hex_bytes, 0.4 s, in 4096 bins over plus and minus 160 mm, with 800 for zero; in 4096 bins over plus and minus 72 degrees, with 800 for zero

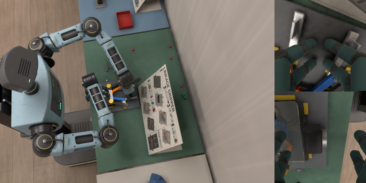R -257 1311 493, 0 100 0, -98 0 -17, 103, tips 19 -60 131, 19 59 131, -19 60 131, -19 -59 131. L -78 1344 521, 0 100 0, 48 0 -88, 12, tips 19 14 131, 19 -14 131, -19 -14 131, -19 12 130. Base. Camera 1371, -1 93 37, 100 2 0

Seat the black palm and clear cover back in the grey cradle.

7FC7FF8018008008001318008008008008008008008008008008008007F381A803800800800E4D80080080080080080080080080080082180D800800800
